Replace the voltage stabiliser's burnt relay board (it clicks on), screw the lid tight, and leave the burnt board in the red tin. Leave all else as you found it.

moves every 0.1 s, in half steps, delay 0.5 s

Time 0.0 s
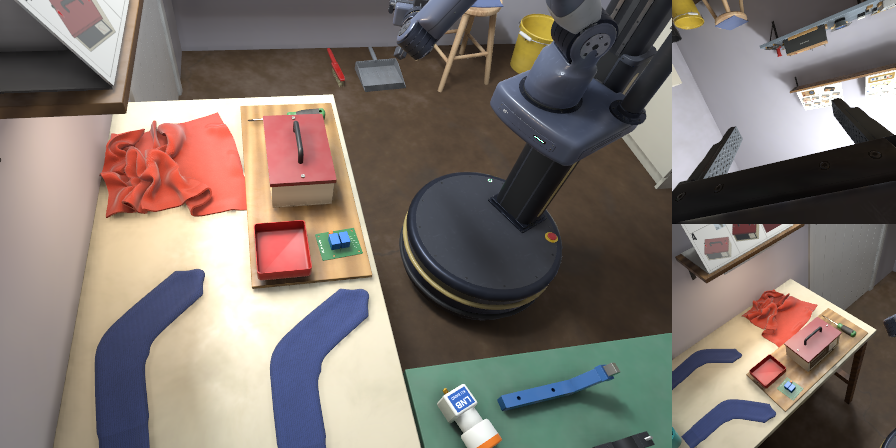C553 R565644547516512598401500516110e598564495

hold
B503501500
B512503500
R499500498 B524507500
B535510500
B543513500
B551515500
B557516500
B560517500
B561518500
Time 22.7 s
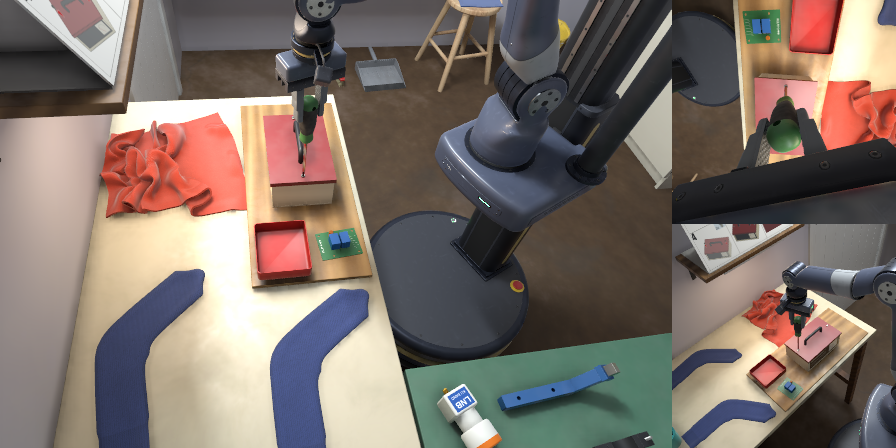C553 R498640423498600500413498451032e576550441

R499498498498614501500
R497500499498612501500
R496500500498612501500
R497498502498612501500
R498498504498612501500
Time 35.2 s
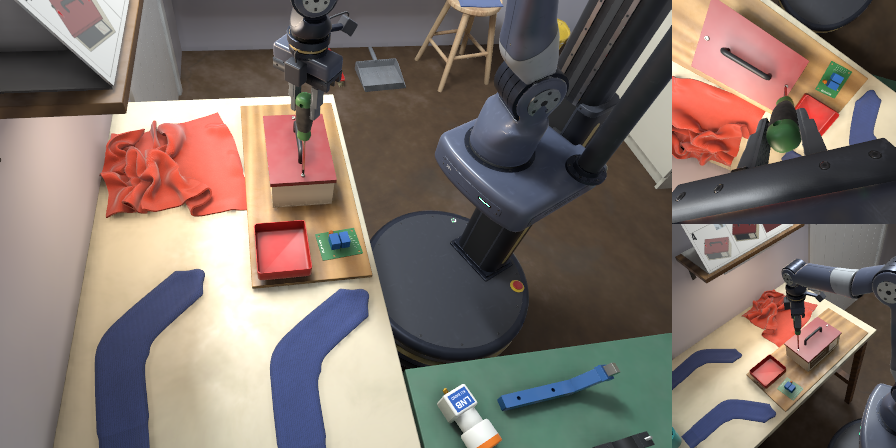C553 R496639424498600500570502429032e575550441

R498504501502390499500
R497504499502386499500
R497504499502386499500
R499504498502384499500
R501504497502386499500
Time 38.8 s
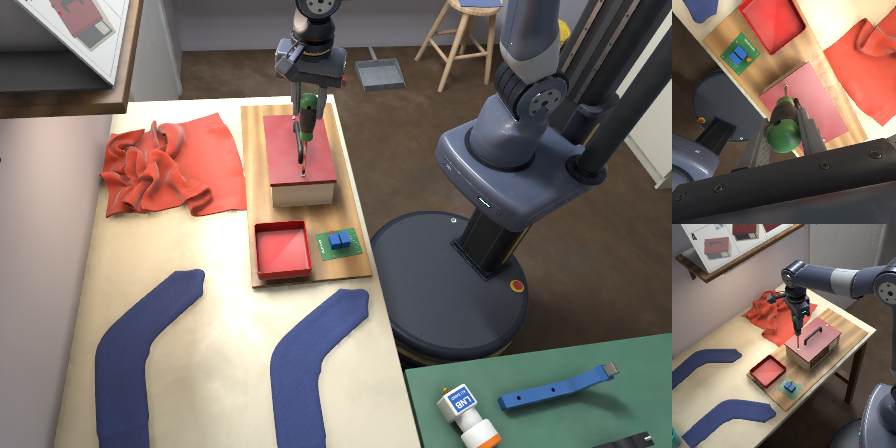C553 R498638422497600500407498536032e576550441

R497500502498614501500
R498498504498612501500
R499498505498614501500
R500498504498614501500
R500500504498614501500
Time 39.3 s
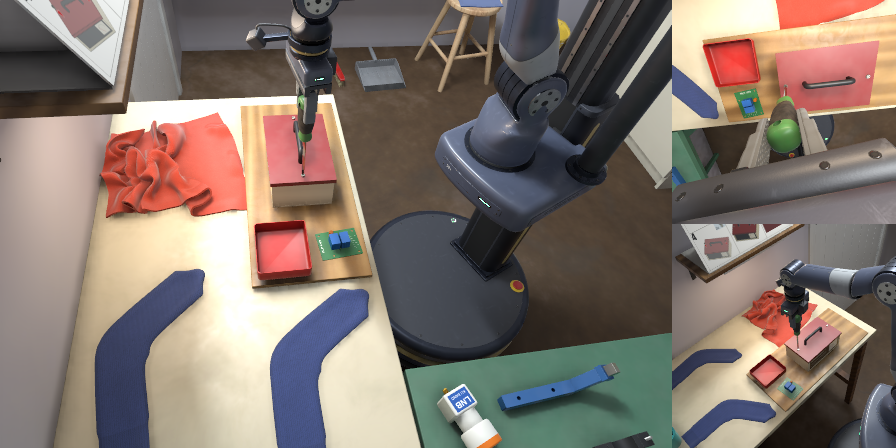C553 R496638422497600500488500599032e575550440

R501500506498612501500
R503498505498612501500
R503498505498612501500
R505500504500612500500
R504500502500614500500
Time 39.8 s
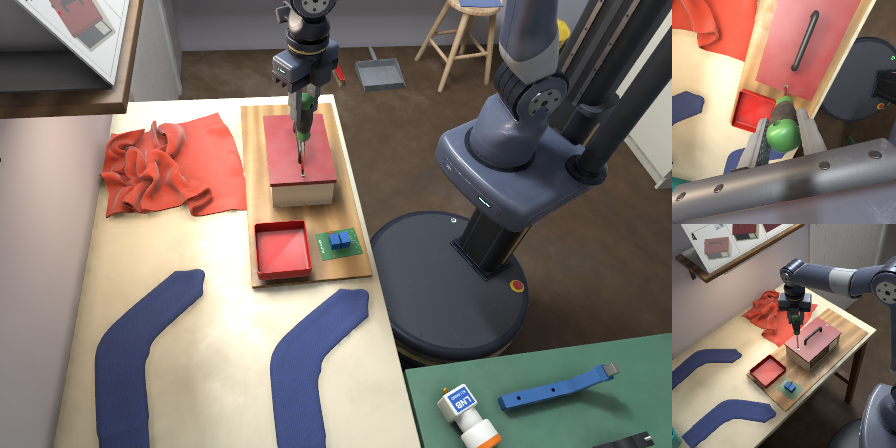C553 R496638423497600500582502557032e574551441

R504502502498614501500
R504502502498606501500
R504504502500564500500
R503506501500514500500
R500508500500456500500
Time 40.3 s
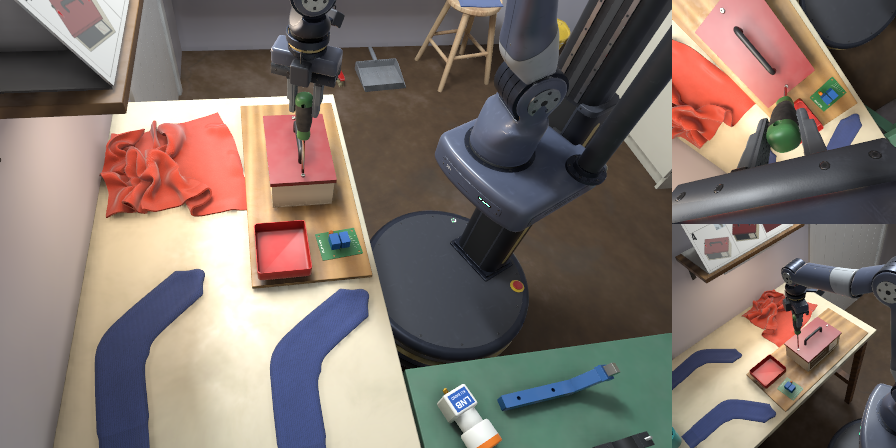C553 R496638424498600501589502455032e575550441

R498504501502410499500
R497504499502390499500
R497504499502386499500
R499504498502384499500
R498504497503386501500
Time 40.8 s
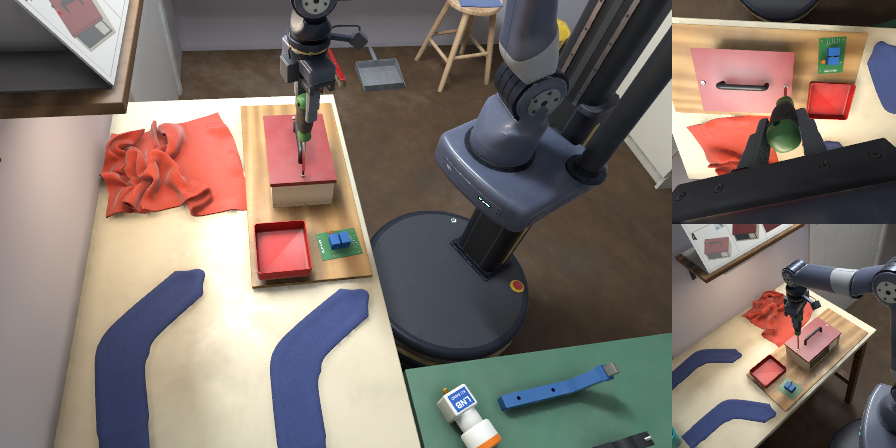C553 R497640424498600500553501415032e575550441

R500504496503384501500
R499504498502384499500
R501504497502384499500
R501504497502384499500
R503504498502384499500
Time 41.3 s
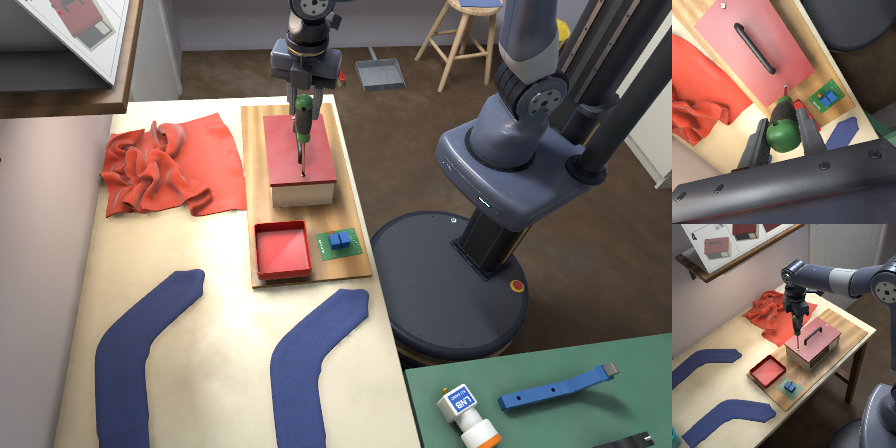C553 R496640424498600500600502501032e574551441

R503504498500384500500
R504504500500386500500
R504504500502384499500
R504504500502386499500
R504504500502386499500
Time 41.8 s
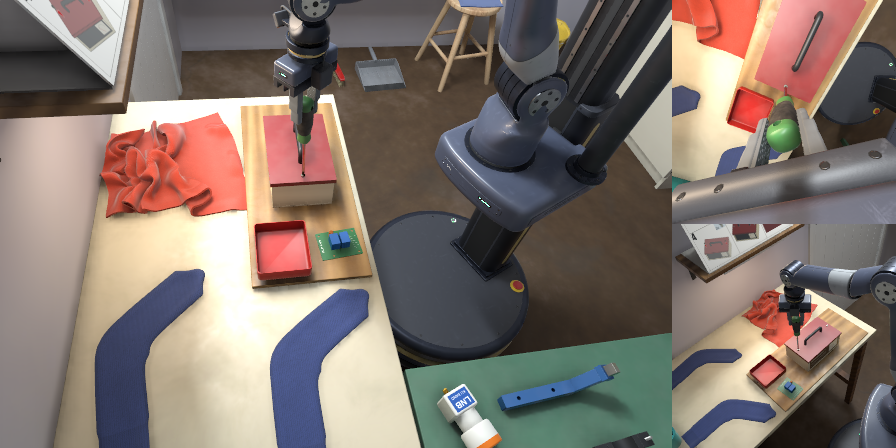C553 R496640422497600500545501589032e574551440

R504506502502386499500
R504506502502384499500
R505504504501384497500
R503504505502384499500
R503506505502386499500
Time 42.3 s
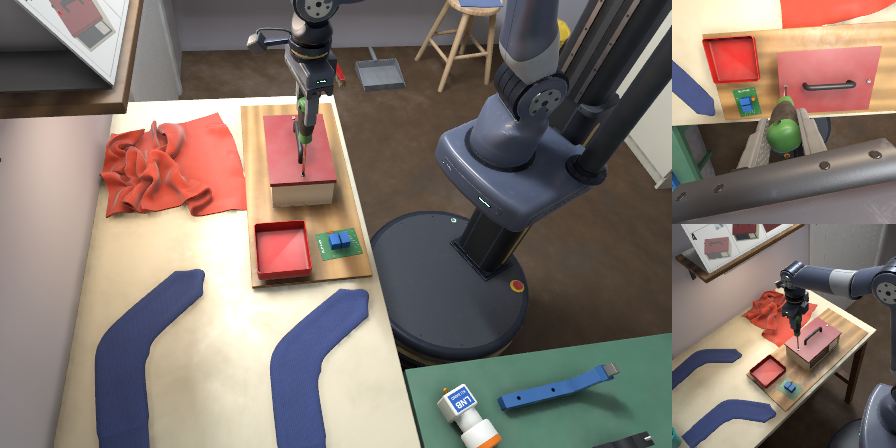C553 R497640422497600500443498582032e575550440

R503504505502394499500
R502504503502434499500
R501506502500476500500
hold
hold
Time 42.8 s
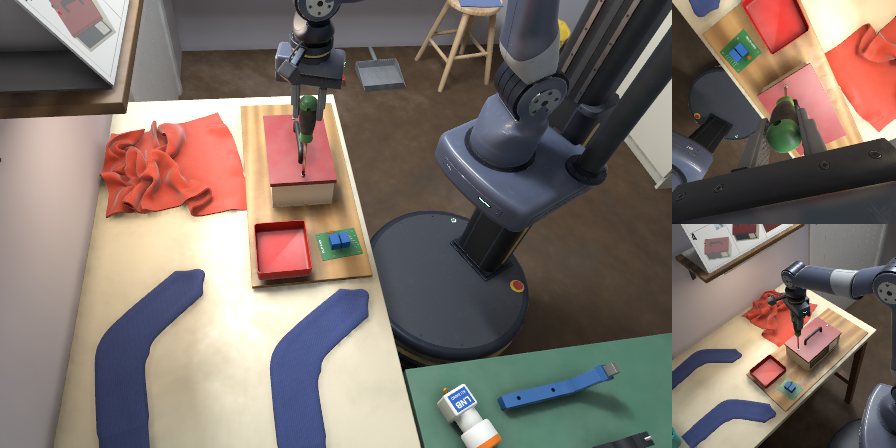C553 R498640423497600500401497488032e576550441

R501496502
R500490500501508497500
R500490500500548500500
R501496497498590501500
R501498497498610501500
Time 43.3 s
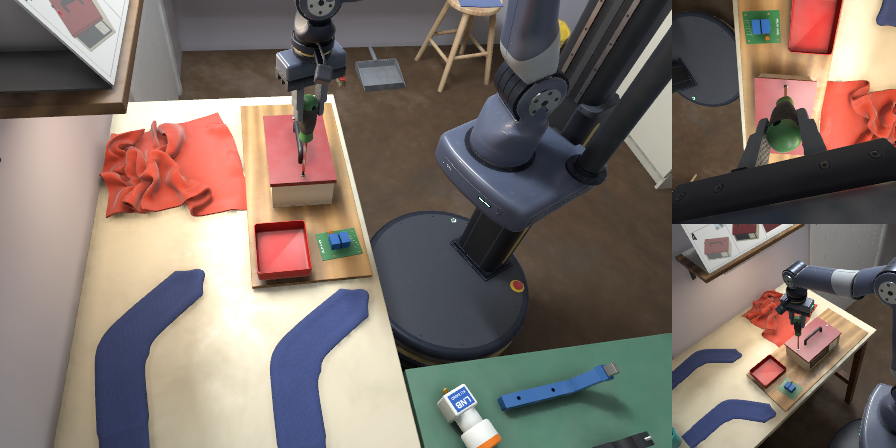C553 R498640423497600500413497450032e576550441

R498498497500612500500
R498498497500612500500
R497498499498612501500
R497498499498614501500
R497498499498614501500
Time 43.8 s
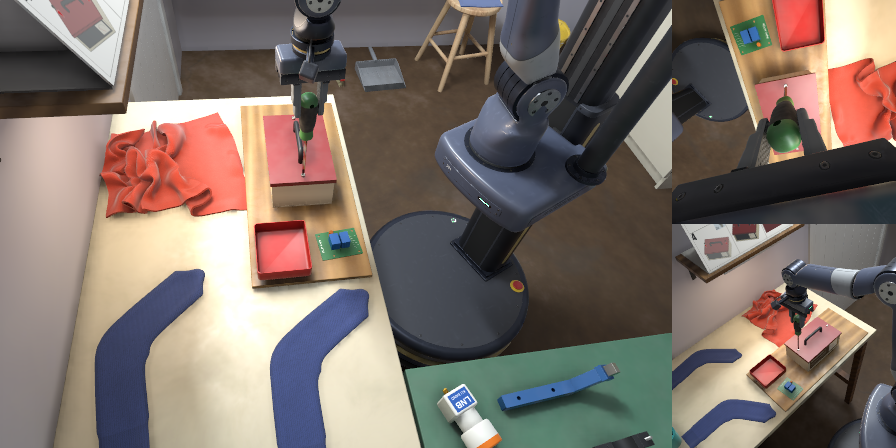C553 R498638423498600499400498494032e576550441

R497500502498614501500
R498500504498612501500
R498498504498614501500
R498498504498612501500
R498500504500612500500
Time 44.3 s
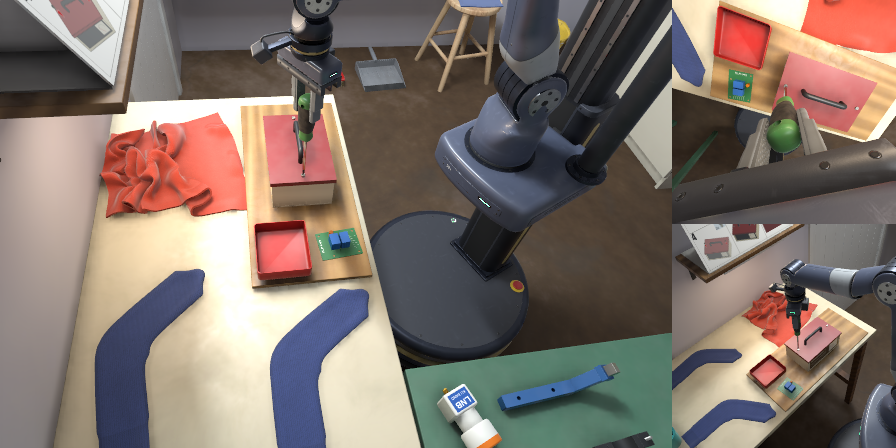C553 R497638422498600500447499585032e575550440

R499500503500614500500
R500498504498614501500
R501498506499614503500
R503498505498614501500
R503498505498614501500
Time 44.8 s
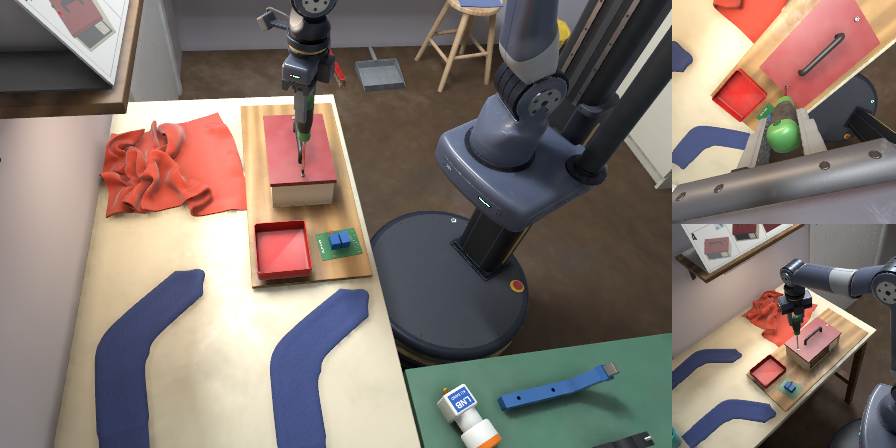C553 R496638423497600500550501587032e574551441

R503500505500612500500
R504502502500614500500
R505502501499612503500
R505500501499604503500
R504500502500566500500
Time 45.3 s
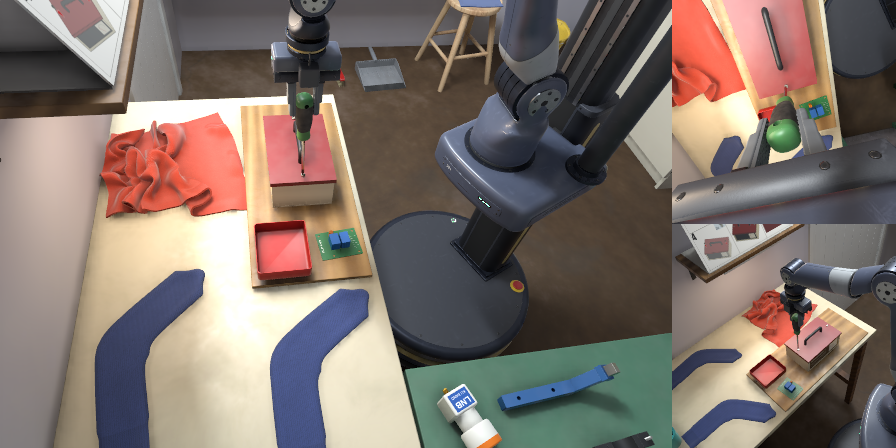C553 R496638424498600500600502497032e575550441

hold
hold
R501498502500500500500
hold
R500502500
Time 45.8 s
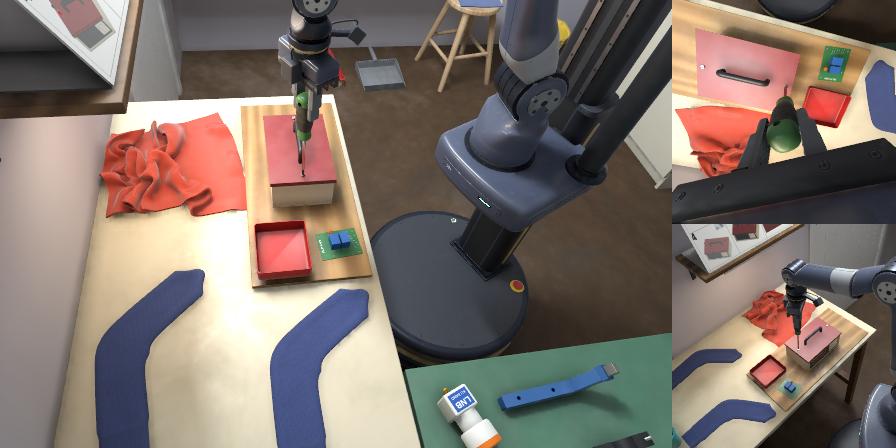C553 R497639424498600501550502414032e575550441

R500506500500492500500
R500506500500452500500
R498504501502408499500
R497502499502388499500
R497502499502386499500
R499502498502384499500
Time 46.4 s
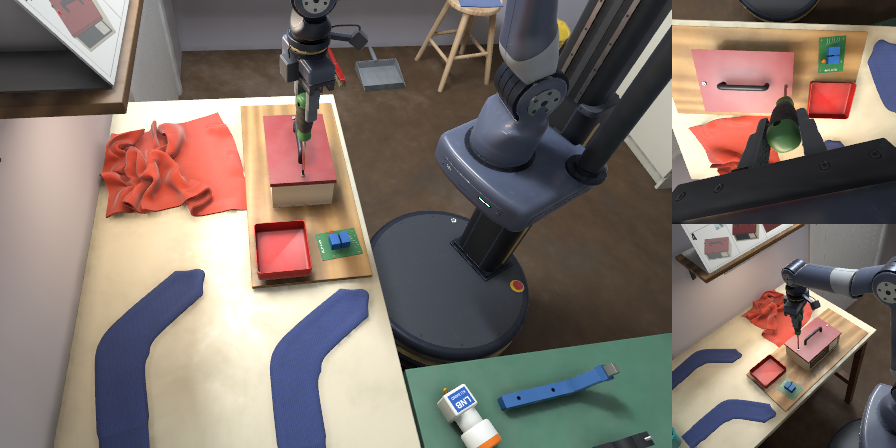C553 R497639424498600500549501413032e574550441

R499502498502382499500
R499502498500382500500
R501502497500384500500
R502502496501384502500
R502502496503384501500
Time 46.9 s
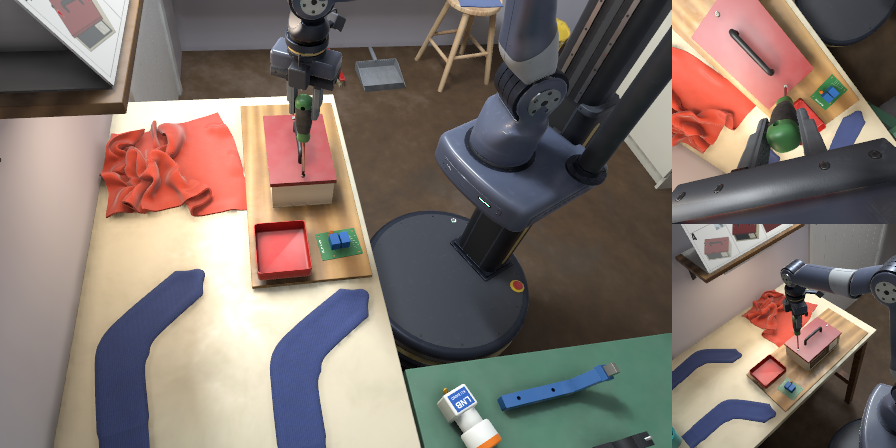C553 R496640424498600501600502492032e574551441

R502502496502384499500
R502504499500384500500
R504504500500384500500
R504502500500384500500
R504504500502384499500
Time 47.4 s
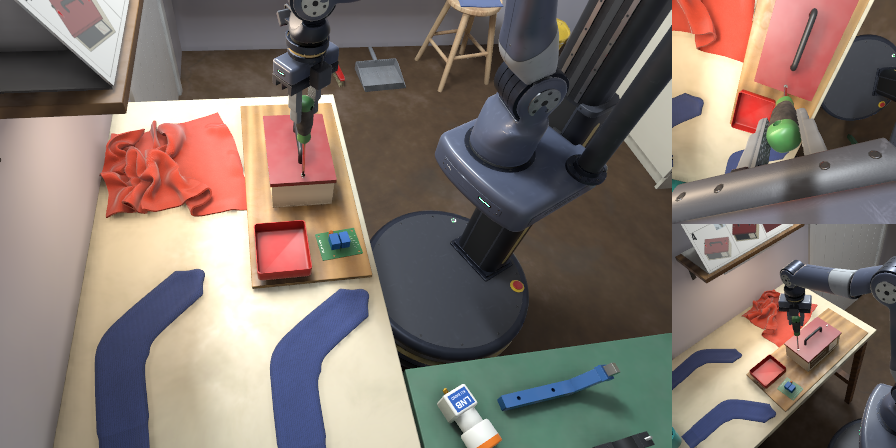C553 R496639423497600501552501585032e574551440

R504504500502384499500
R505502501502386499500
R505504504501384497500
R503504505501384497500
R503504505501384497500
